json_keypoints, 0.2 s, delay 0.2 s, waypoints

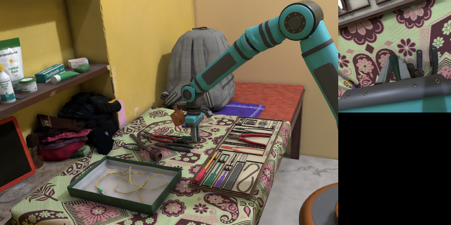R 537 -576 23, 0 1 -100, 66 75 0, 23. Base. Camera 932 830 725, -18 -91 -36, -97 23 -8
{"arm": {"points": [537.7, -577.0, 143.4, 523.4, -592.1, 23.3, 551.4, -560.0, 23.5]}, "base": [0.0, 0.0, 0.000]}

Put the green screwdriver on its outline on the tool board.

{"arm": {"points": [538.0, -576.3, 191.1, 525.8, -589.5, 71.1, 550.1, -561.7, 71.2]}, "base": [-0.1, 0.4, 0.000]}
